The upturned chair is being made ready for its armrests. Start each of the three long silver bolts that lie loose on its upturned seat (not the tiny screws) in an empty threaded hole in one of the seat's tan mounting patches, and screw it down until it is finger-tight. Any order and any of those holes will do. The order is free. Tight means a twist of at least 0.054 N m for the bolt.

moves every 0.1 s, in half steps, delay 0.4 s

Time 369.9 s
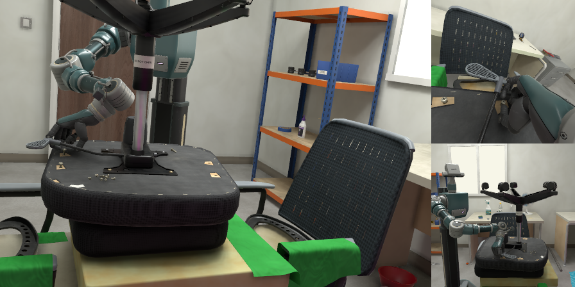C512 R403582547488595470401492512002t510534606i526559608m506543574r490541566l479540559e381534622

R509496493i498498499
Rt504501499
Rt504500500i497498498
Rt506500500i497498498
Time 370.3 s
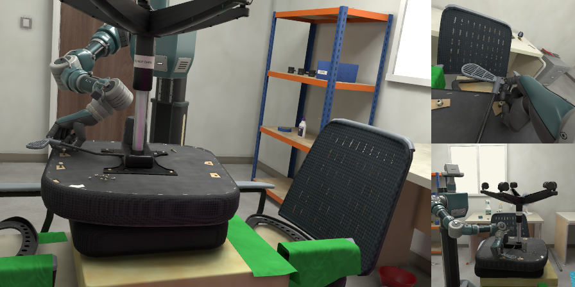C512 R403582548489595469401492513000t511539605i525552607m506543574r490541566l479540559e381534622

Ri497497498
Rt507500500i497497498
Rt506501499
Rt506502499
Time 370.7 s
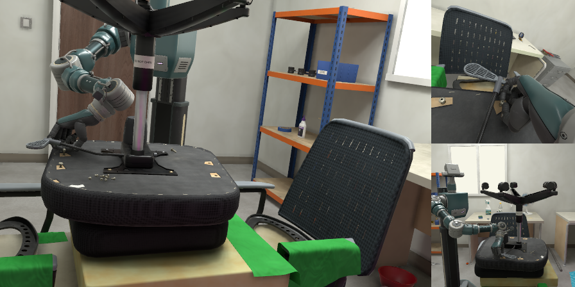C512 R403582547489595470401492512000t512539605i522555608m506543574r490541566l479540559e381533622

Rt504497500i500502500
Rt503496500i499505500
R501498498
Rt497498500i503502499
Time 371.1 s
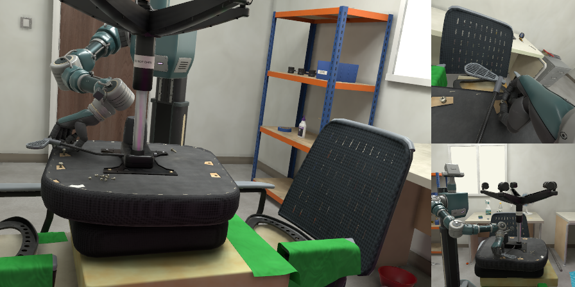C512 R403582547489595470401492512000t516536606i519556608m506543574r490541566l479540559e381533622

Rt493500500i507499499
R501498503t490501500i509497500
Rt492502500i506496500
Rt496503500i502496500
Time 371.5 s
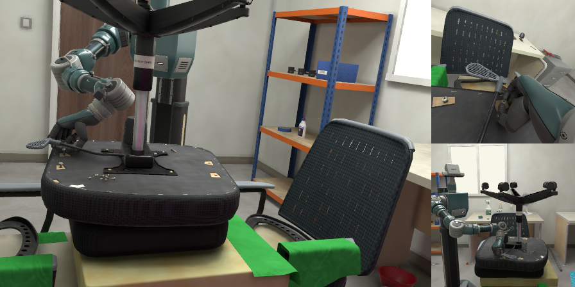C512 R404582546489595470401492511004t519533606i518560608m506544574r490541566l479540559e381533622

Rt501505500i499494499
R508494492t504506499i497494498
Rt505504500
Ri498497499
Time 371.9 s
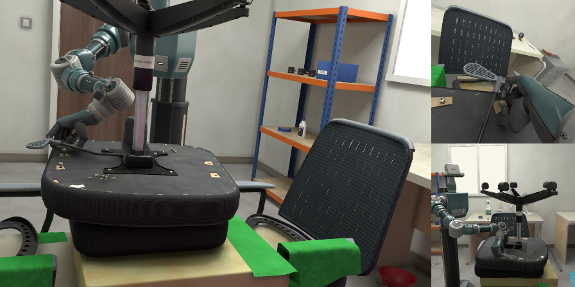C512 R403582548489595470401492513001t509534606i526556608m506544574r490541566l479540559e381534623

Rt503501500
Rt503501499i498498499
Rt504501499
Ri498498499
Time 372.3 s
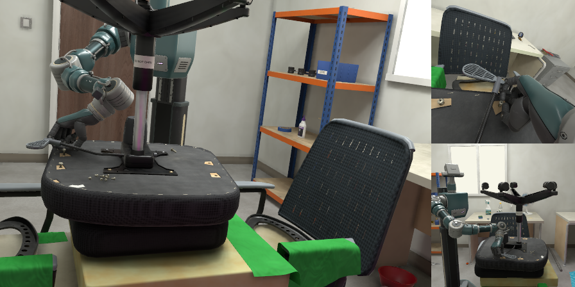C512 R403581547488595469401492513000t512539606i524553607m506544574r490541566l479540559e381533622

Rt505500499
Ri498498499
Rt506500499
Rt502497501i499501500
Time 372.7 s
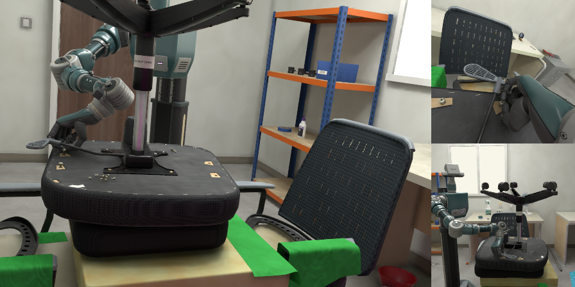C512 R403581547489595470401492512000t511539605i523554607m506544574r490541566l479540559e381533622

R503502499i501503500
Rt500497500i502505500
R502500501t499498500i503503500
Rt496499500i504501500
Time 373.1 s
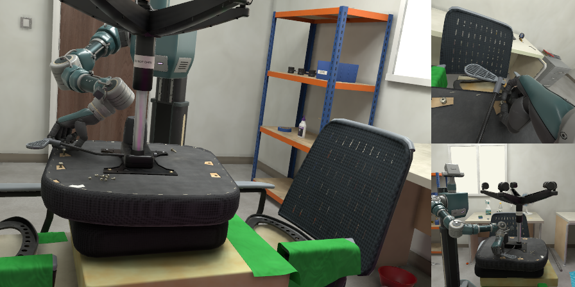C512 R403581547489595470401492512000t515536605i521556608m506544574r490541566l479540559e381533622

Rt494500500i505498500
Rt494501500i504497500
Rt497502500i502497500
Rt501504500i500495499
